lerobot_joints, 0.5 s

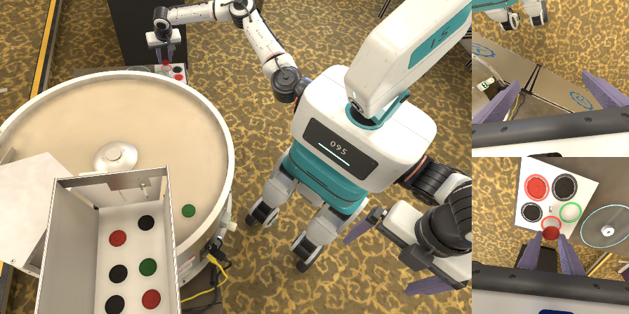R joints 64 117 -91 66 95 -66 69, 57 -840 57, -14 -26 -96, 88 -47 0, 33. L joints 149 39 -110 91 -44 109 -128, 368 209 399, 0 0 -100, 0 100 0, 128. Torso joints 369. Base. Camera 695 54 975, -45 -30 -84, -67 74 9
{"right_j1.pos": 63.7, "right_j2.pos": 117.0, "right_j3.pos": -91.4, "right_j4.pos": 66.1, "right_j5.pos": 94.8, "right_j6.pos": -65.6, "right_j7.pos": 69.4, "right_grip.pos": 26, "left_j1.pos": 149.2, "left_j2.pos": 38.9, "left_j3.pos": -109.7, "left_j4.pos": 91.2, "left_j5.pos": -44.4, "left_j6.pos": 108.7, "left_j7.pos": -128.0, "left_grip.pos": 100, "t1.pos": 369.1, "forward.pos": 0.0, "left.pos": 0.0, "turn_left.pos": 0.0}

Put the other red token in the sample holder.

{"right_j1.pos": 64.7, "right_j2.pos": 116.0, "right_j3.pos": -95.4, "right_j4.pos": 66.2, "right_j5.pos": 95.4, "right_j6.pos": -62.5, "right_j7.pos": 70.4, "right_grip.pos": 22, "left_j1.pos": 149.2, "left_j2.pos": 38.9, "left_j3.pos": -109.7, "left_j4.pos": 91.2, "left_j5.pos": -44.4, "left_j6.pos": 108.7, "left_j7.pos": -128.0, "left_grip.pos": 100, "t1.pos": 369.1, "forward.pos": -0.2, "left.pos": 0.0, "turn_left.pos": 0.0}
